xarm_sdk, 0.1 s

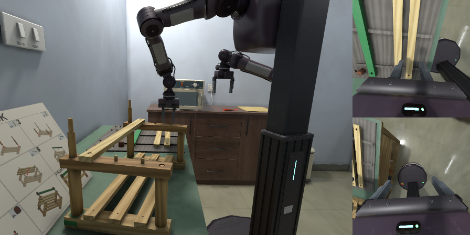R 375 -13 282, 0 0 -100, 0 -100 0, 110. L 345 345 124, 0 0 -100, -35 -94 0, 42. Base. Camera -670 709 367, 91 -37 -21, -37 -93 3
right.set_servo_cartesian([374.7, -13.2, 282.4, 179.9, 0.1, 0.0])
right.set_gripper_position(850)
left.set_servo_cartesian([345.4, 345.0, 124.2, -179.9, 0.0, -20.4])
left.set_gripper_position(326)
base.move(0.0, 0.0, 0.0)

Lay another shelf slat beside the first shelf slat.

right.set_servo_cartesian([375.4, -13.3, 282.2, 179.9, 0.1, 0.0])
left.set_servo_cartesian([346.8, 344.7, 122.1, -179.9, 0.0, -20.4])
